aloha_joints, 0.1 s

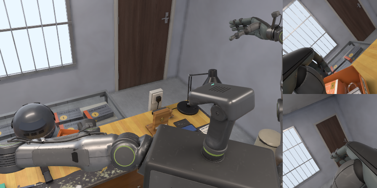R joints 81 24 94 58 -87 74, 700 -16 797, 4 91 -42, 99 3 16, 114, tips 18 -13 147, 25 124 148, 5 125 149, -15 125 145, -33 123 122. L joints -31 76 143 0 -76 87, 387 585 231, 25 27 -93, -79 -49 -36, 43, tips 18 -14 148, 18 -97 149, 8 -52 88, -12 -48 78, -25 -47 71. Torso joints 932. Camera -501 81 1195, 80 21 -57, 29 -96 5
[-0.543, 1.334, 2.489, 0.006, -1.323, 1.511, 0.38, 0.018, -0.014, 0.148, 0.018, -0.097, 0.149, 0.008, -0.052, 0.088, -0.012, -0.048, 0.078, -0.025, -0.047, 0.071, 1.407, 0.421, 1.647, 1.015, -1.511, 1.292, 1.00, 0.018, -0.013, 0.147, 0.025, 0.124, 0.148, 0.005, 0.125, 0.149, -0.015, 0.125, 0.145, -0.033, 0.123, 0.122, 0.932]

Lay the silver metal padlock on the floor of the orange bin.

done
